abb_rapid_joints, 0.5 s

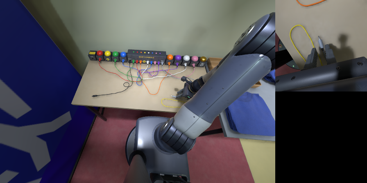R joints 34 40 113 32 38 -134, 363 -114 55, 9 33 -94, 96 -28 0, 24. Torso joints 498. Base. Head 5 62. Camera 5 158 729, 47 4 -88, 9 -100 0
MoveAbsJ [33.5,39.6,112.7,31.6,38.3,-134.3], vmax, fine, tool0;
g_MoveTo 24.2;
Set_torso [498.1];
Set_base [0.0,0.0,0.0];
Set_head [5.0,61.9];

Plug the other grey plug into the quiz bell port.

MoveAbsJ [31.8,46.8,112.0,36.8,33.5,-140.8], vmax, fine, tool0;
Set_base [0.2,0.0,0.0];
